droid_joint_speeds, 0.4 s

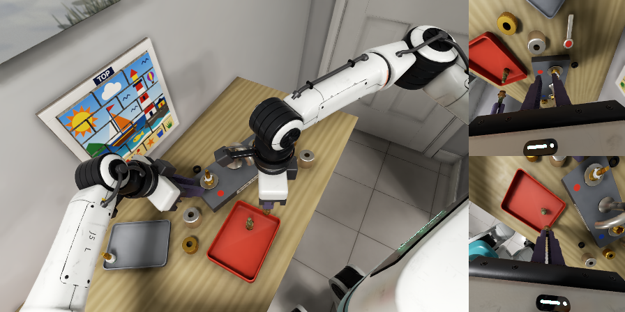R joints 106 -5 -90 85 106 -90 -145, 367 104 127, 0 -1 -100, 82 -58 1, 6. L joints 103 61 -102 94 -61 67 131, 507 227 110, 12 -51 -85, 97 23 0, 25. Torso joints 334. Base. Camera 174 281 660, 52 -28 -81, -54 -84 -6

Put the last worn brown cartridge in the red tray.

[-0.05, -0.05, -0.09, 0.10, -0.05, 0.14, 0.00, 1.00, 0.18, 0.11, -0.07, -0.38, -0.32, 0.65, -0.31, 0.80, -0.002, 0.000, 0.000, 0.000]
